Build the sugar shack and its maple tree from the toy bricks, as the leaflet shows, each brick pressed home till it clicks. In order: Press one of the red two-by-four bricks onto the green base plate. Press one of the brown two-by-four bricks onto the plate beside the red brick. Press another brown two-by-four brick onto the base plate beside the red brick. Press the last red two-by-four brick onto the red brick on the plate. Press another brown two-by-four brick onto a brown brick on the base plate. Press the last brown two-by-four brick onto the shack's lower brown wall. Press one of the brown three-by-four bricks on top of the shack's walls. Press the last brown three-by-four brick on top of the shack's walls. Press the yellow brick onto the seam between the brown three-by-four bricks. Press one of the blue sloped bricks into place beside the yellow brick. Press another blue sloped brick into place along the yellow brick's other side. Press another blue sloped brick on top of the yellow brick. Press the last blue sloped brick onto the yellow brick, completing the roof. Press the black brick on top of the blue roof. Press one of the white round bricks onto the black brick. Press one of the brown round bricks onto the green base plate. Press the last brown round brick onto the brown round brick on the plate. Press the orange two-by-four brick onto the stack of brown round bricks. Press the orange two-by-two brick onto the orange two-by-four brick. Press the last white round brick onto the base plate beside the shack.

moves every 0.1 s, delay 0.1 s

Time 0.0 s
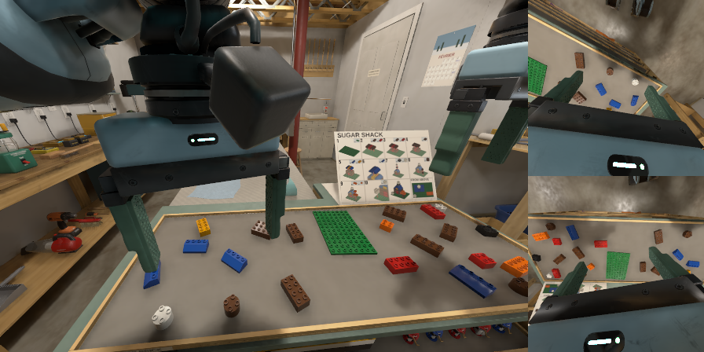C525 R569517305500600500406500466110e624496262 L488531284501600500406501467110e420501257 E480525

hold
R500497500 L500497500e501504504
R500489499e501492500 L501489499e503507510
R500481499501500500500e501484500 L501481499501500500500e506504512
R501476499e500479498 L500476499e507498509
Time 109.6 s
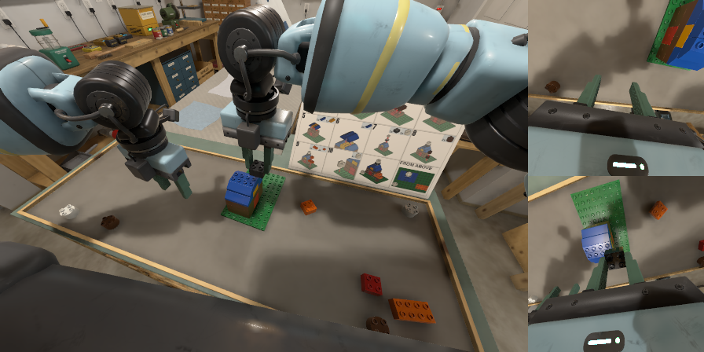C549 R496565320500600499593500463031e568515288 L447578312500600500592500460051e377527289 E510549

R474506511 L455511493500501500500
R483505507 L455511493500502500500
R492504504 L455512494
R498504501 L455512493500501501500
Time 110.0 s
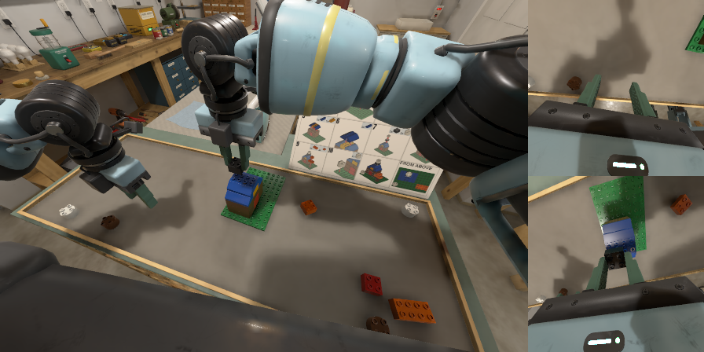C549 R486567324500600500593500463031e555517289 L427583309501600500590499457051e363534271 E510549

R500503500 L455514493500502501500
R500502500 L457514494
L463513494500501500500
L471510496
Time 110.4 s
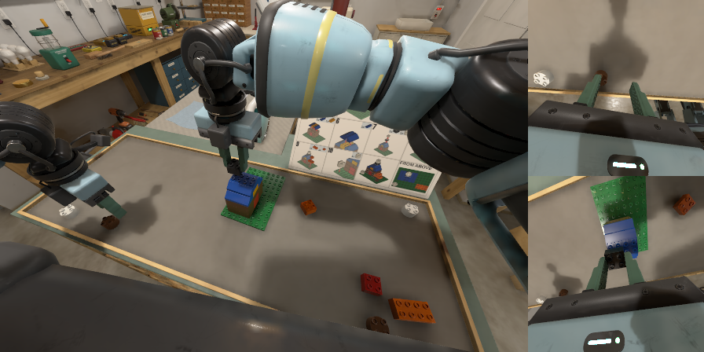C549 R486568324500600500593500463031e554518290 L408589306500600500589500455051e355538253 E510549

L481507498
L489504499
L495502499
hold
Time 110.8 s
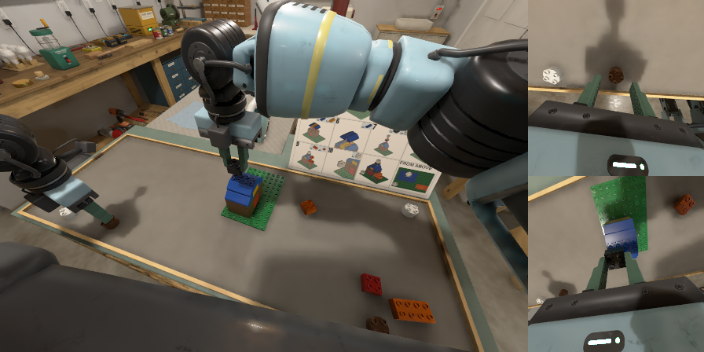C549 R486568324500600500593500463031e554518290 L400592305500600500589500455051e353539244 E510549

L500501500500501500500
hold
hold
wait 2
R499508500 L501510499
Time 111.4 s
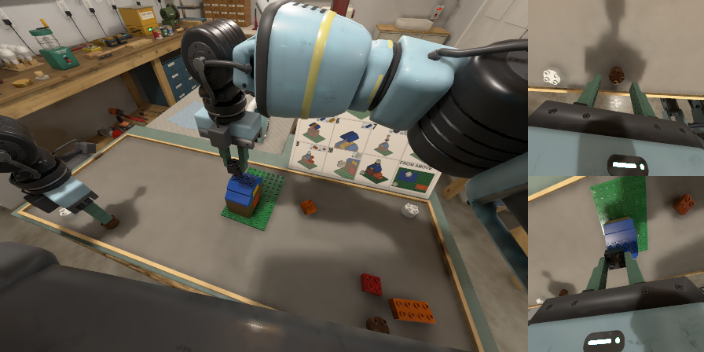C549 R486568324500600500593500463031e554518290 L400592305500600500589500454051e353539244 E510549

R499515500 L501521498
R499515500 L500522499
R499510500 L500517500
R500505501 L500510500
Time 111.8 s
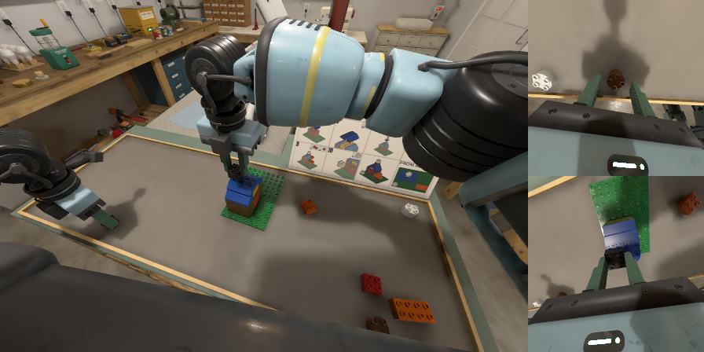C549 R486573324500600500593500463031e554520290 L400599305500600500589500454051e353539244 E510549

R501503501 L500506500
R499501501
R498501500
R499501498
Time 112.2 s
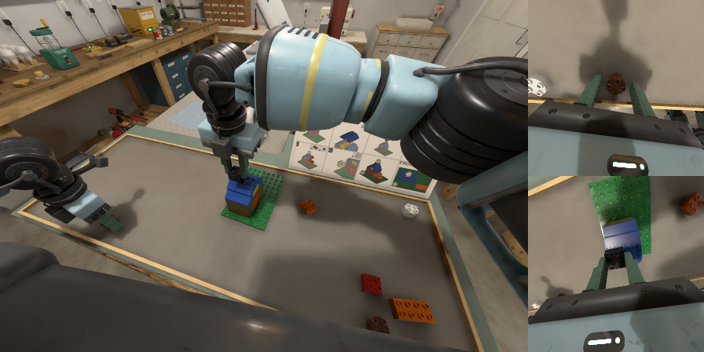C549 R485574325500600500593500463031e554521290 L400602305500600500589500454051e353540245 E510549

R500501497
R501500498
R502500499
R502500501
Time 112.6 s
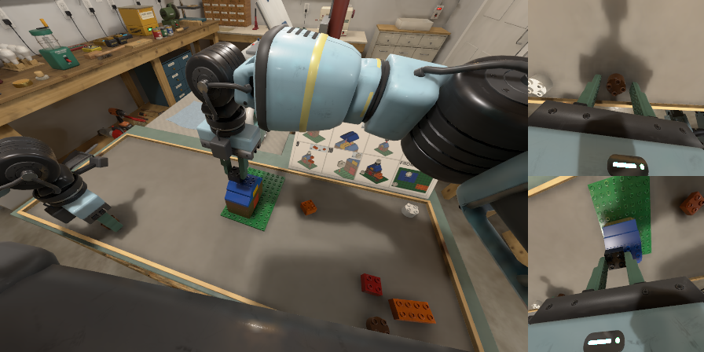C549 R485574324500600500593500463031e554521290 L400602305500600500589500454051e353539244 E510549

R501501502
R500506502
R499510501
R499512501
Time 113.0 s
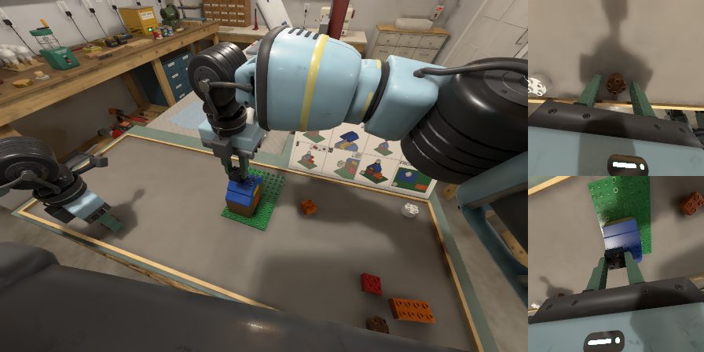C549 R486575325500600500593500463031e554522291 L400602305500600500589500454051e353540245 E510549

R500511501
hold
R500510501
R499506501
R499502500
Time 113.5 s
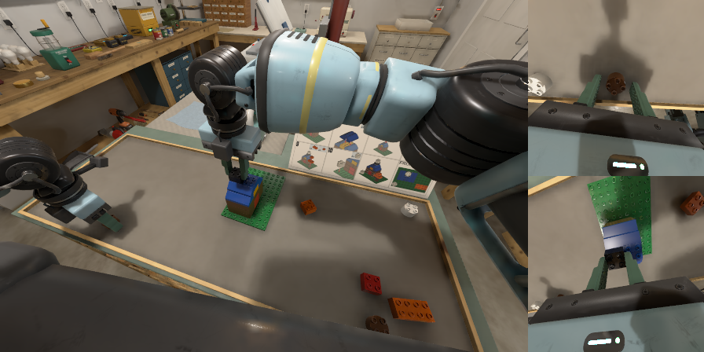C549 R486575325500600500593500463031e554522291 L400602305500600500589500454051e353540245 E510549

R499501500
hold
hold
R500501500500500500514 L500500500500500500460
L500500500500500500460
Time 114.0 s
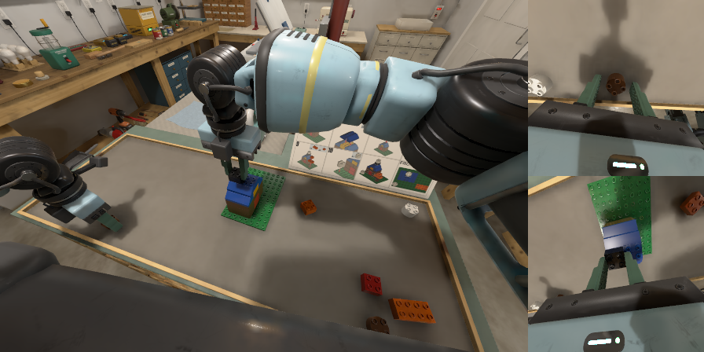C549 R486575324500600500593500463031e554522290 L400602305500600500589500454051e353540244 E510549

L500500500500500500460
L500500500500500500467
hold
hold
R500493500 L500496500
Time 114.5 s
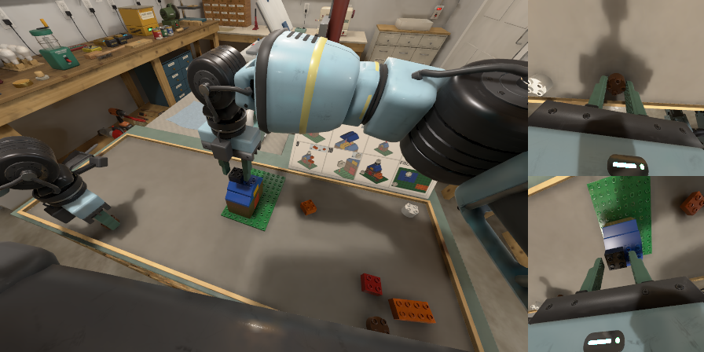C549 R486576324500600500593500463045e554522290 L400602305500600500589500454031e353540244 E510549

R500479500 L500488500
R507477500500500500507 L500484500500503500500
R520489498500501500500 L500488500500510500500
R534500497 L500491500500517500500e500502500
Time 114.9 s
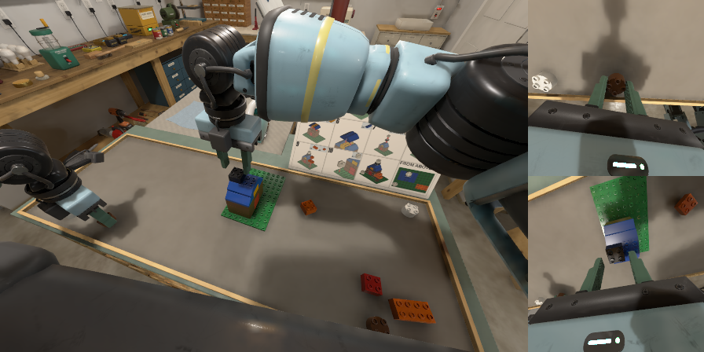C549 R487569324500600500593500463047e555518290 L400598305500600500588500453031e353539244 E510549

R545503497e545496498 L500489500499522500500e500502500
R550504496500501500500 L500487500499525500500e500501501
R551505495 L500487500500525500500e500499501
R552510495499501500500 L500490500500523500500e500499501
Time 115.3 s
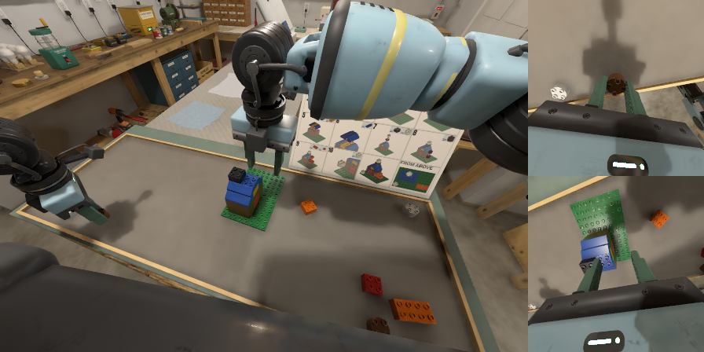C549 R505569322499600501592501461052e573516288 L400592305500600500569500427031e353539244 E510549

R551509496499502500500 L500490500500520500500e500499501
R550509496 L500493500500515500500e500500501
R550509496500501499500 L500496500500509500500e500500501
R551509496500501499500 L500498500500504500500e500500501
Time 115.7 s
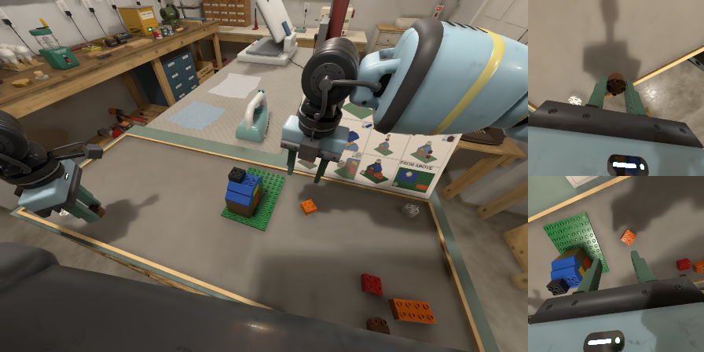C549 R527573320499600500591501460052e594519282 L400588305500600500544500410031e353539244 E510549

R550509496 Le500500501
R550510496500501500500
R550511496
R550512495499501500500
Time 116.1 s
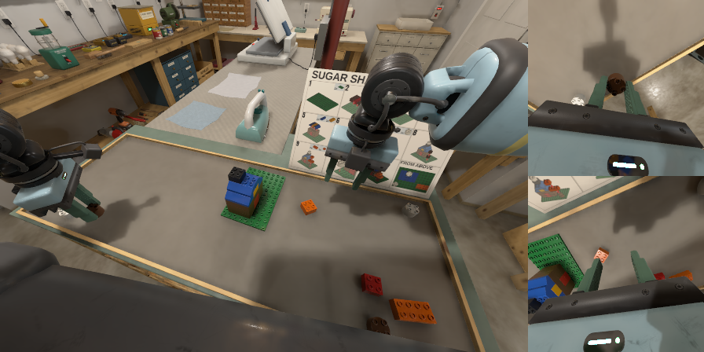C549 R550577318500600501591501458052e612522272 L400588305500600500540500408031e353539244 E510549

R550512496499502499500 L500500500500501500500
R550513496
R549513496500501500500e524508471
R549514496500501500500e522506470
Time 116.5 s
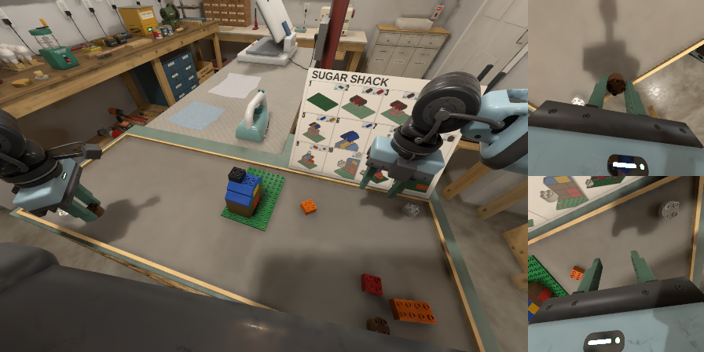C549 R572583315500600500590500456052e625527260 L400588305500600500539500408031e353539244 E510549

R549515496
R544514497500501499500
R535511498
R525508498500501500500
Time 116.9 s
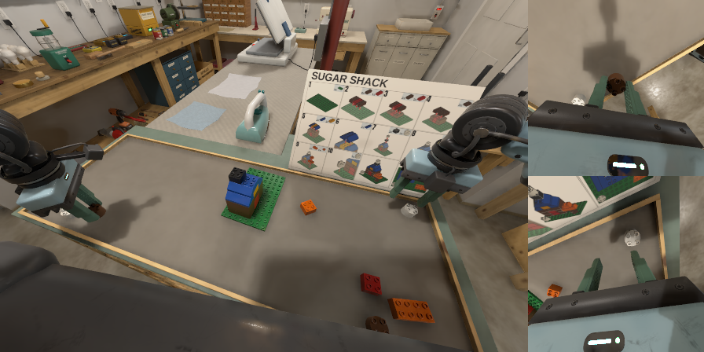C549 R593590313500600500589500455052e633532248 L400589305500600500540500408031e353539244 E510549

R515505499
R507502500
R502501500
hold
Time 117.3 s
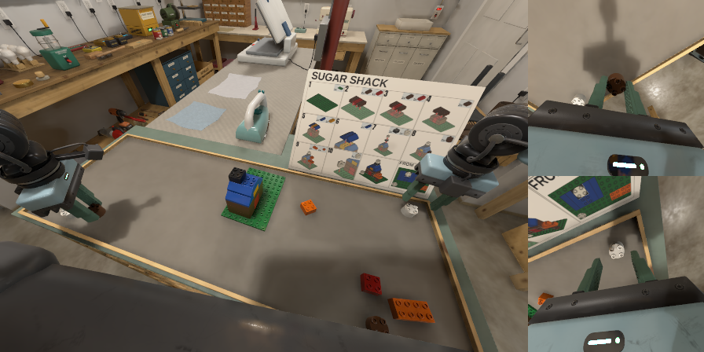C549 R601592312500600500589500455052e635533244 L400588305500600500540500408031e353539244 E510549

hold
hold
R500511500
R501521500500501500500
R501522500
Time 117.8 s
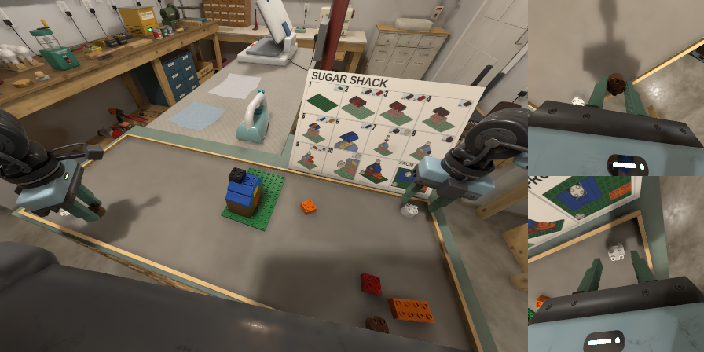C549 R602596312500600499589500454052e635534244 L400588305500600500540500408031e353539244 E510549

R500517500
R499511500
R499506500
hold
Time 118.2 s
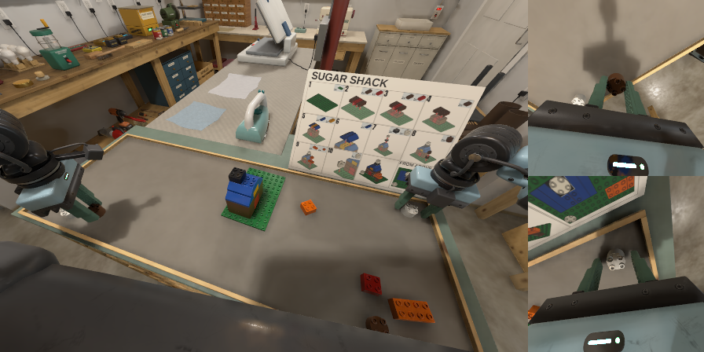C549 R602602312500600500589500454052e635537245 L400588305500600500540500408031e353539244 E510549

hold
R500500500501500500460
R500500500501500500460
R500500500500500500460
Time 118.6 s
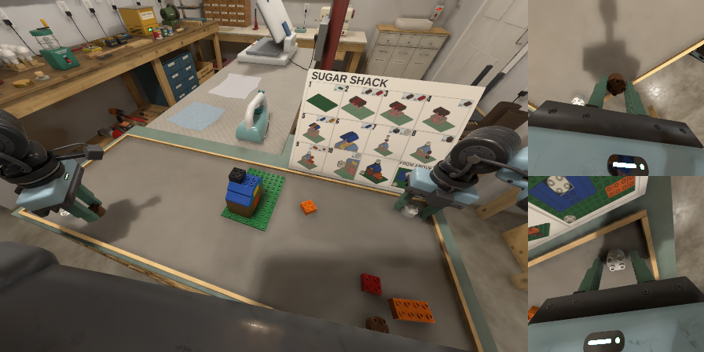C549 R602603312500600500589500454042e635537244 L400588305500600500540500408031e353539244 E510549

R500500500500500500465
hold
hold
R501498500
R501491500e500493500
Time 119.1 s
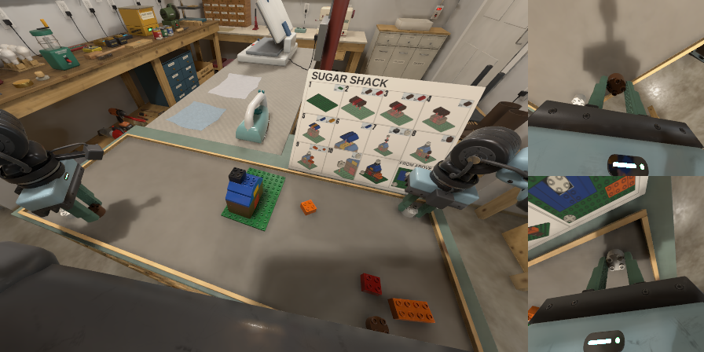C549 R602603312500600500589500454030e635537244 L400588305500600500540500408031e353539244 E510549

R498484500
R488483501
R476485502
R463486503499499500500
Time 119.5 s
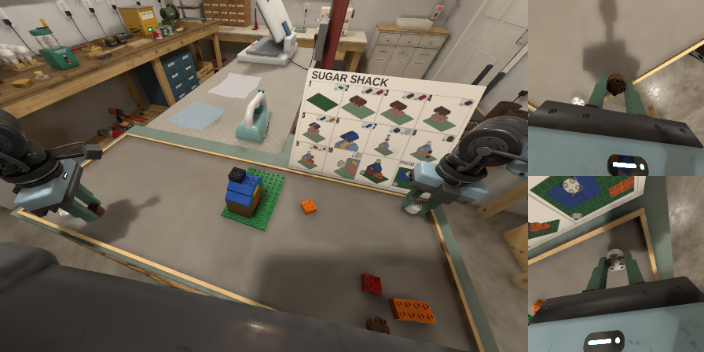C549 R600597312500600501589500454030e635534245 L400588305500600500540500408031e353539244 E510549

R456483503
R453481504500498500500
R452482504e480487527
R452483504500499500500
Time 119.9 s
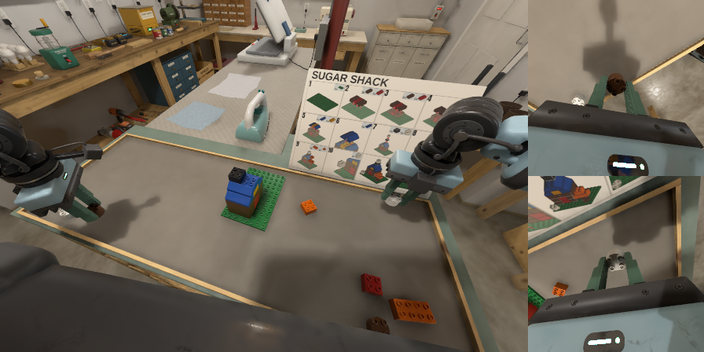C549 R581589314500600500589500455030e629531255 L400588305500600500540500408031e353539244 E510549

R452483504500499500500
R452483504500499501500
R452484504500498501500
R452485504
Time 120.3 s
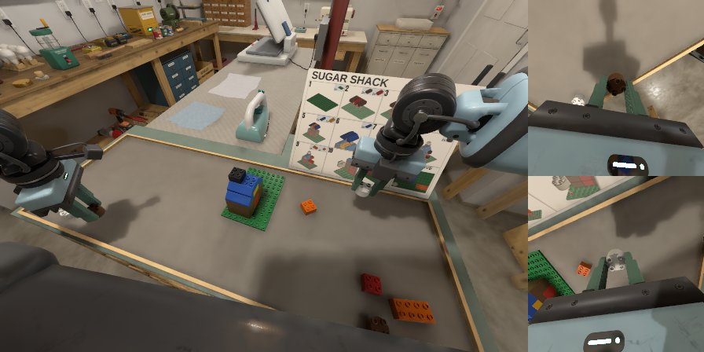C549 R560582316500600500590500457030e618526267 L400588305500600500540500408031e353539244 E510549

R451485504500499500500e465486524
R451485504500499500500
R451486504500498500500
R451487505
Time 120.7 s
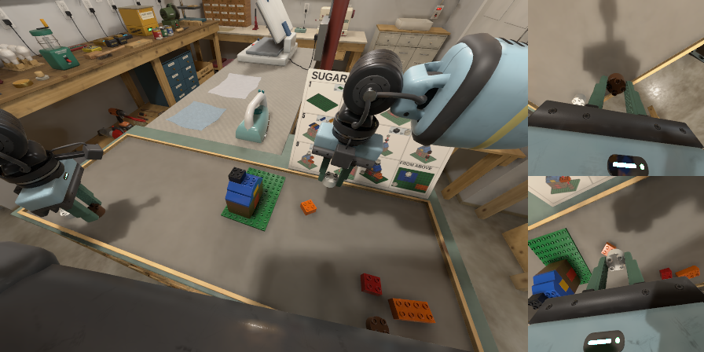C549 R538575319500600500591500459030e602521278 L400588305500600500540500408031e353539244 E510549

R451488504500499500500
R451488504
R450488505500499501500
R450489504500498501500
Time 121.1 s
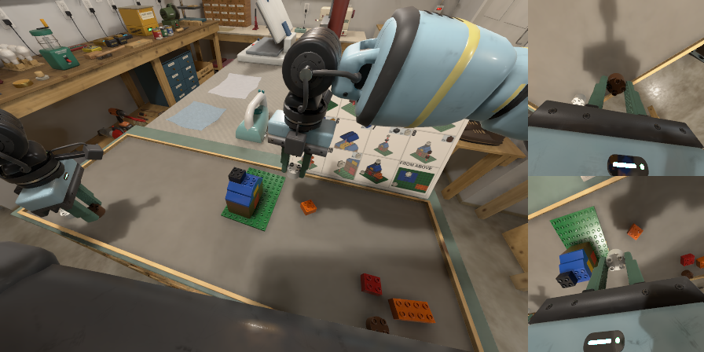C549 R516569321500600500592499460030e583518286 L400588305500600500540500408031e353539244 E510549

R451490504
R456491504501499500500
R462493504501499500500
R472495503
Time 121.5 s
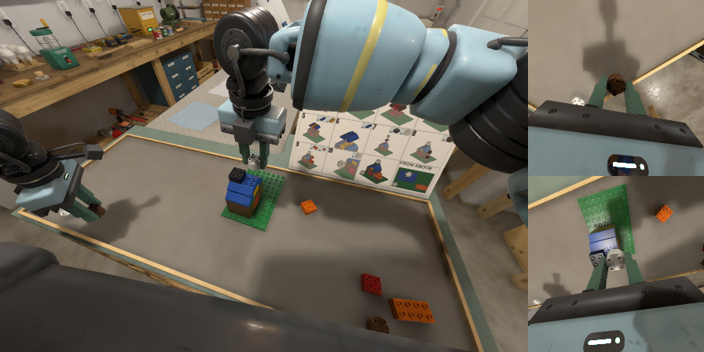C549 R495565323500600500593500462030e563516289 L400588305500600500540500408031e353539244 E510549

R481497502500499500500
R491501501
R497503500
R500503500
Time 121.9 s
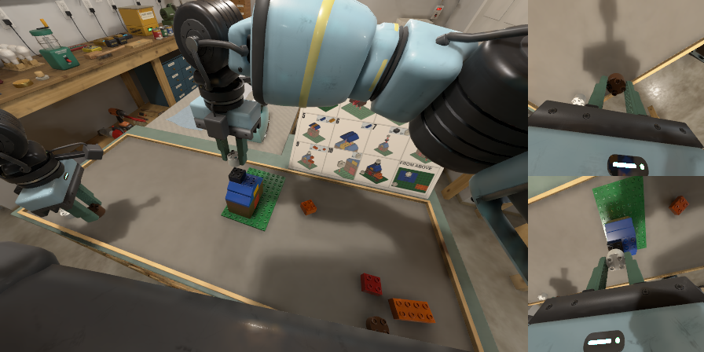C549 R486563324500600500593500464030e553516289 L400588305500600500540500408031e353539244 E510549

R501502500
hold
hold
hold
hold
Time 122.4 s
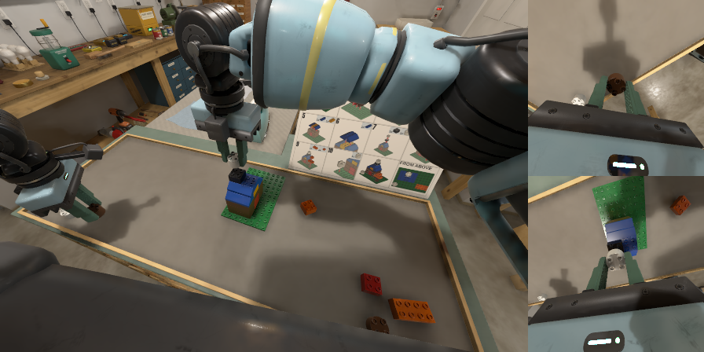C549 R486564324500600500593500464030e553516289 L400588305500600500540500408031e353539244 E510549

hold
R500509499
R500517498
R500516499
R500510499
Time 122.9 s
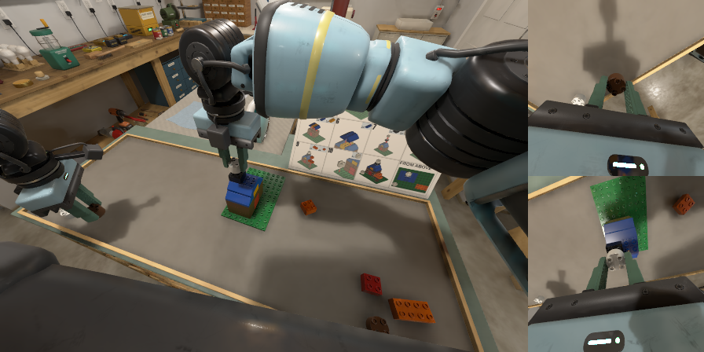C549 R486569324500600500593500464030e553518290 L400588305500600500540500408031e353539244 E510549

R499505498
R499502498
R500501500
R502501501
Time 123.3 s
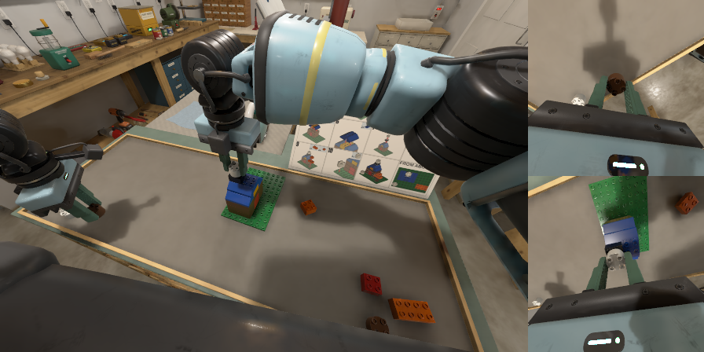C549 R485571324500600500593500463030e554519290 L400588305500600500540500408031e353539244 E510549

R501501502
R500501503
R499501501
R498500500
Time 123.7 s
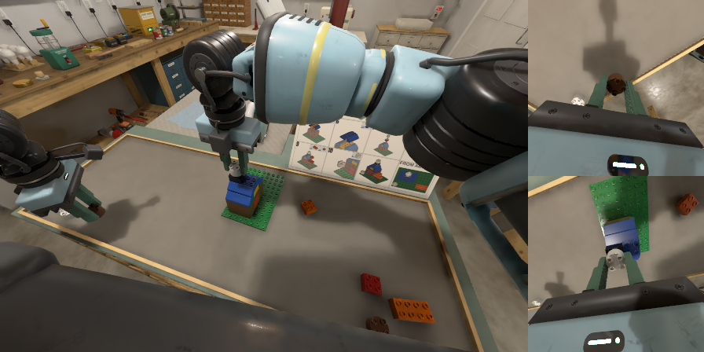C549 R486571324500600499593500464030e554520290 L400588305500600500540500408031e353539244 E510549

R499500499
R500501498
R500506499
R500510500
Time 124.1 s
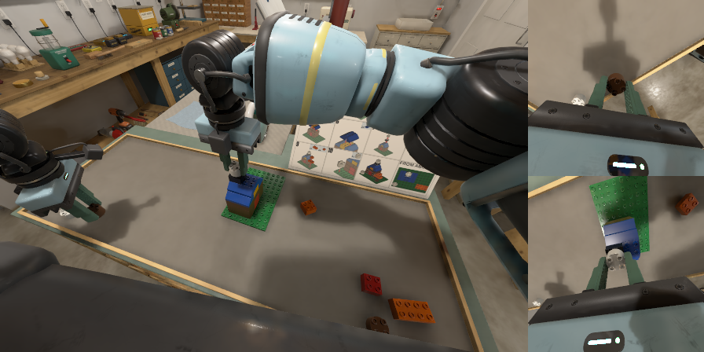C549 R486571324500600500593500463030e554519290 L400588305500600500540500408031e353539244 E510549

R500512500
R500511500
hold
hold
R500506500
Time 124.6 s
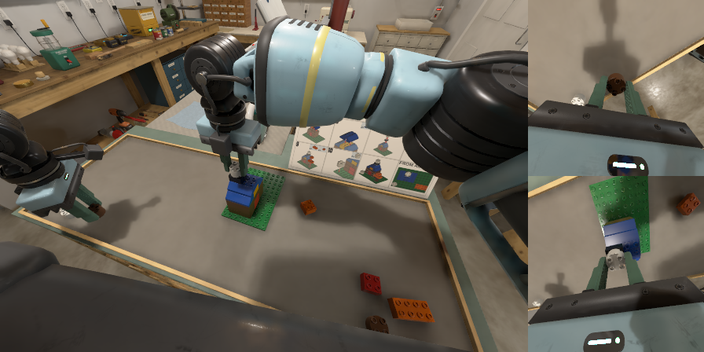C549 R486572324500600500593500463030e554520290 L400588305500600500540500408031e353539245 E510549

R500502499
R500501499
hold
hold
R499501499499500500514
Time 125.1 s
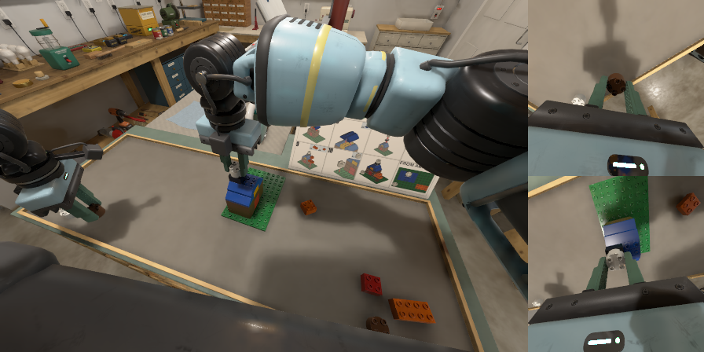C549 R486572324500600500593500463030e554520290 L400588305500600500540500408031e353539244 E510549

hold
hold
hold
R501493500 L507498502500499500500
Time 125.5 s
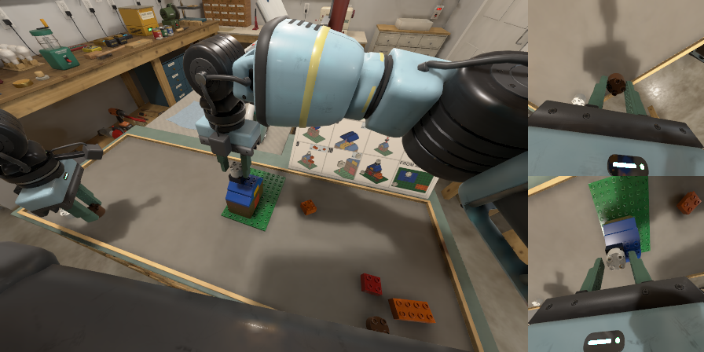C549 R485572324500600500593500463044e554520290 L400588305500600500540500408031e353539244 E510549

R501479501 L519495507500498500500
R507476498500500500507 L532493512500497501500
R519488492500499500500 L542493516500497500500
R532498487 L548494518500496500500e517490550
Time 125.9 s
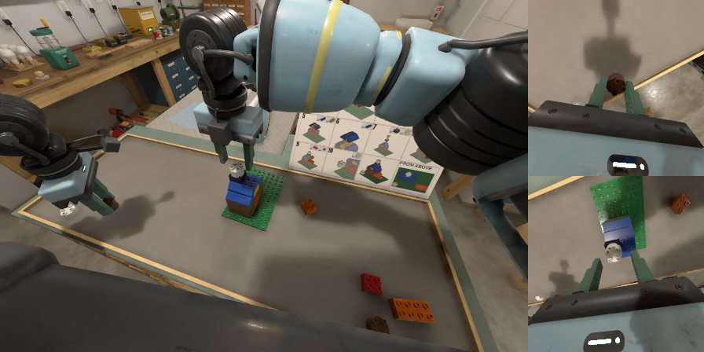C549 R488565323500600500593500464051e555517289 L410586309500600500543500410031e355538253 E510549

R542501482500499500500 L551497519500496500500e521487551
R547504479500499500500e552497493 L551501519500496500500
R548510478500498500500e553500490 L549504518500496500500
R547513478 L544506516501496499500
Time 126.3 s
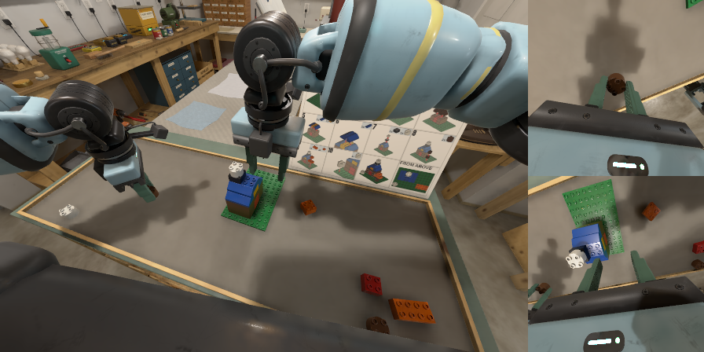C549 R506566314500600501594500465051e574515287 L432585317499600499548500412031e365533275 E510549

R546515479499499500500 L535507513501497499500
R546516479499499500500 L523507508500498500500
R546514479500498500500 L514504505
R546514478 L507502503
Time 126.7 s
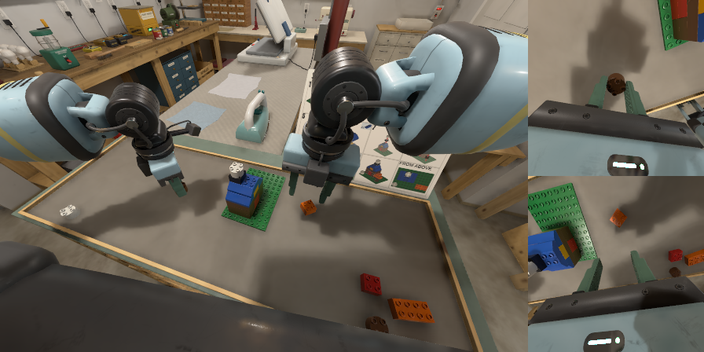C549 R526573305499600501595501467051e596518281 L446588322500600500552500414031e376532289 E510549

R546515479499499499500
R546515479499499499500
R545515479500498500500e539508465 L500500500500499500500
R545516479
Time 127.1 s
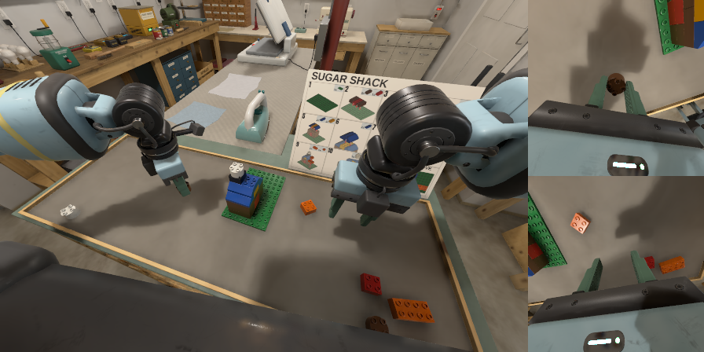C549 R547580295500600500595500469051e616524269 L447589322500600500552500415031e377532291 E510549

R545516480499499499500
R545516480499499499500
R545518480500499500500
R540516482500499500500
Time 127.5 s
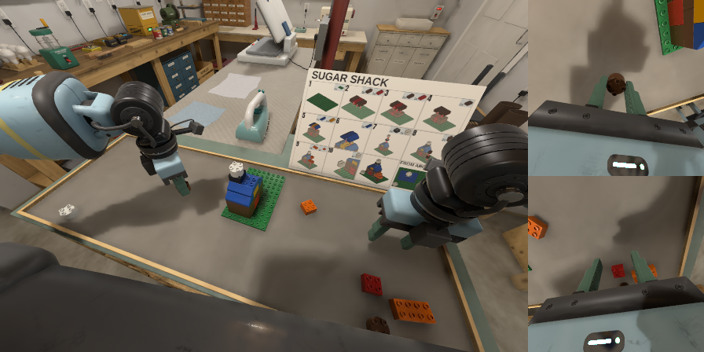C549 R567587285500600500596500471051e632529250 L447588322500600500553500415031e377532291 E510549

R531513486
R522509491500499499500
R513506494
R507503497
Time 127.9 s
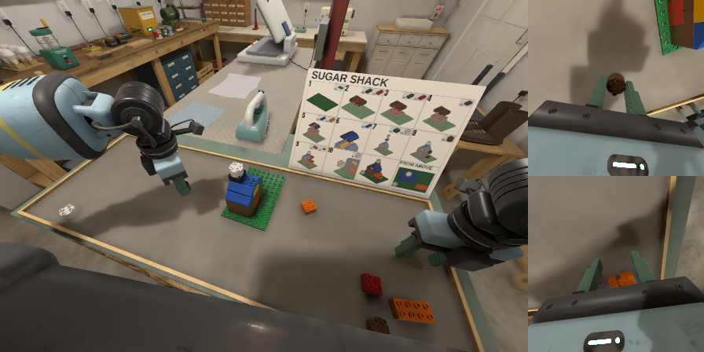C549 R579592279500600500596500473051e639534233 L447588322500600500553500415031e377532291 E510549

hold
hold
R500500500
hold
B499502499
